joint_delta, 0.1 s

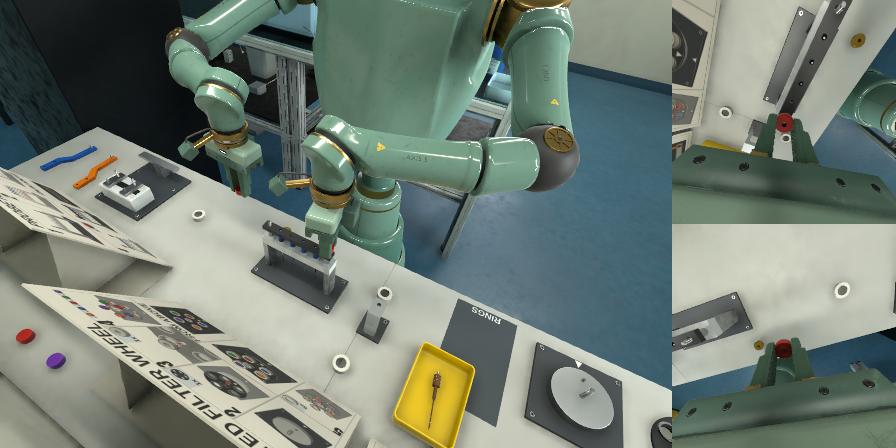R joints 57 36 -68 108 106 -122 -70, 408 -158 144, 0 0 -100, -7 -100 0, 21. L joints 71 24 -81 92 107 -111 24, 453 88 155, 1 0 -100, -98 -20 -1, 21. Torso joints 485. Base. Camera 809 280 642, -61 -31 -73, -50 87 5

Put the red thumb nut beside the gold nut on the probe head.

R507502519505536468423479 L479495527500495476235479 T499 B500500500
